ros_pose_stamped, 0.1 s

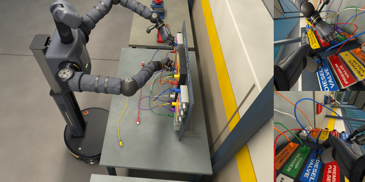R 691 77 208, 82 -1 -57, 1 100 0, 1, tips 17 37 124, 16 61 126, 7 45 63, -10 43 56, -22 42 51. L 701 192 340, 81 -11 -57, 14 99 0, 1, tips 17 -37 124, 17 -61 126, 7 -45 63, -10 -43 56, -22 -42 51. Base. Camera 435 -960 1260, 0 62 -78, 100 -1 0
right_pose: {position: {x: 0.6914, y: 0.0774, z: 0.2084}, orientation: {x: 0.004, y: 0.887, z: -0.002, w: 0.462}}
right_gripper: {position: 0.0011}
right_thumb: {thumb_x: 0.0173, thumb_y: 0.0366, thumb_z: 0.1237}
right_index: {index_x: 0.0156, index_y: 0.0606, index_z: 0.1261}
right_middle: {middle_x: 0.0065, middle_y: 0.0448, middle_z: 0.0627}
right_ring: {ring_x: -0.0099, ring_y: 0.0427, ring_z: 0.0562}
right_little: {little_x: -0.0217, little_y: 0.0419, little_z: 0.0512}
left_pose: {position: {x: 0.7008, y: 0.1922, z: 0.3399}, orientation: {x: 0.060, y: 0.885, z: -0.033, w: 0.460}}
left_gripper: {position: 0.0010}
left_thumb: {thumb_x: 0.0169, thumb_y: -0.0366, thumb_z: 0.1237}
left_index: {index_x: 0.0169, index_y: -0.0606, index_z: 0.1264}
left_middle: {middle_x: 0.0067, middle_y: -0.0447, middle_z: 0.0630}
left_ring: {ring_x: -0.0100, ring_y: -0.0428, ring_z: 0.0561}
left_little: {little_x: -0.0219, little_y: -0.0420, little_z: 0.0508}
base: {forward: 0.0000, left: 0.0000, turn_left: 0.000}

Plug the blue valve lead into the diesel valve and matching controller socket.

right_pose: {position: {x: 0.6852, y: 0.0779, z: 0.2102}, orientation: {x: 0.007, y: 0.886, z: -0.003, w: 0.463}}
right_gripper: {position: 0.0039}
right_thumb: {thumb_x: 0.0179, thumb_y: 0.0342, thumb_z: 0.1237}
right_index: {index_x: 0.0162, index_y: 0.0632, index_z: 0.1261}
right_ring: {ring_x: -0.0103, ring_y: 0.0434, ring_z: 0.0564}
right_little: {little_x: -0.0220, little_y: 0.0419, little_z: 0.0516}
left_pose: {position: {x: 0.6947, y: 0.1924, z: 0.3413}, orientation: {x: 0.059, y: 0.885, z: -0.034, w: 0.461}}
left_gripper: {position: 0.0039}
left_thumb: {thumb_x: 0.0169, thumb_y: -0.0341, thumb_z: 0.1237}
left_index: {index_x: 0.0166, index_y: -0.0631, index_z: 0.1264}
left_ring: {ring_x: -0.0102, ring_y: -0.0436, ring_z: 0.0561}
left_little: {little_x: -0.0215, little_y: -0.0421, little_z: 0.0507}
